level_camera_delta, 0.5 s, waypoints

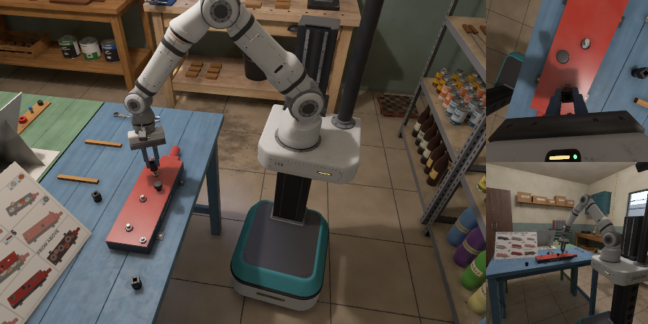R -295 802 846, 7 97 -21, -95 0 -30, 21. Base. Camera 898, 1 68 73, 100 -1 0

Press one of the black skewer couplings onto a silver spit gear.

R501511496500500500488 B500500500
